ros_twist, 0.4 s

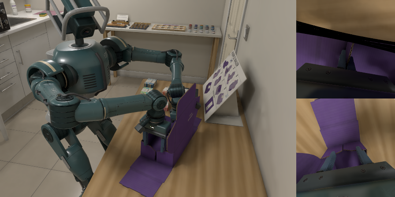R 485 -110 87, -2 1 -100, -100 -4 2, 64. L 512 117 21, 23 0 -97, 1 -100 0, 2. Base. Camera 822 -729 706, -44 74 -50, 85 52 1

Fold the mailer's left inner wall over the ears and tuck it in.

right_twist: {linear: {x: 0.001, y: 0.001, z: 0.001}, angular: {x: 0.00, y: 0.00, z: 0.00}}
right_gripper: {position: 0.062}
left_twist: {linear: {x: 0.006, y: -0.003, z: 0.035}, angular: {x: 0.02, y: -0.04, z: 0.00}}
left_gripper: {position: 0.001}
cmd_vel: {linear: {x: 0.000, y: 0.000}, angular: {z: 0.000}}
